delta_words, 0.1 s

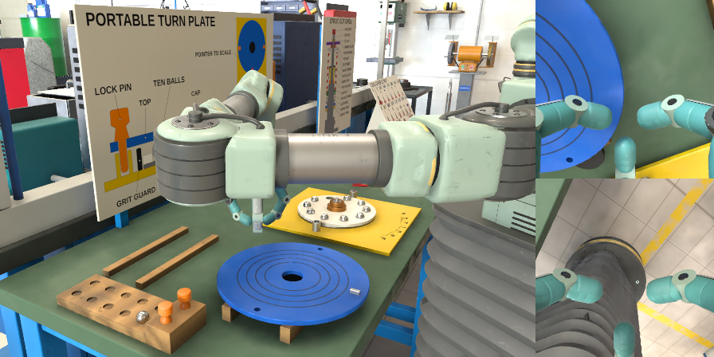R 593 255 1084, 0 100 0, 90 0 -44, 40, tips 0 -28 133, 24 14 133, -24 13 133. L -17 352 791, 1 100 1, -88 0 47, 24, tips 0 20 132, 17 -10 132, -18 -10 132. Base. Camera 424, 0 31 95, 100 -1 0

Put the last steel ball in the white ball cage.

R right 0 close 1t500499499i500500500m500500500 L left 45 near 57 ccw 1 open 1t500499500i500500500m500500500 B500500500
